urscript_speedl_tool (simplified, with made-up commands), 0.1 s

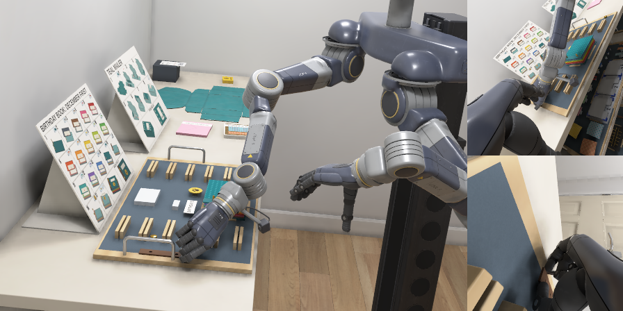R -66 747 1388, -71 70 8, -12 0 -99, 8, tips 17 29 106, 18 62 108, 6 44 73, -10 40 66, -21 40 60. L 226 558 1271, -18 97 18, 70 26 -67, 96, tips 15 12 123, 21 -106 124, 4 -106 125, -13 -107 122, -28 -104 102. Base. Camera 763, 2 34 94, 100 -7 0

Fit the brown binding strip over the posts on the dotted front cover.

right: speedl(in_tool([0.050, 0.001, -0.062, 0.00, 0.00, 0.00]), a=5)
right: rq_move(255)
right: set_thumb([0.000, 0.000, 0.000])
right: set_index([0.000, 0.000, 0.000])
right: set_middle([0.000, 0.000, 0.000])
right: set_ring([0.000, 0.000, 0.000])
right: set_little([0.000, 0.000, 0.000])
left: speedl(in_tool([0.000, 0.000, 0.000, 0.00, 0.00, 0.00]), a=5)
left: rq_move(0)
left: set_thumb([0.000, 0.000, 0.000])
left: set_index([0.000, 0.000, 0.000])
left: set_middle([0.000, 0.000, 0.000])
left: set_ring([0.000, 0.000, 0.000])
left: set_little([0.000, 0.000, 0.000])
set_base([0.000, 0.000, 0.00])
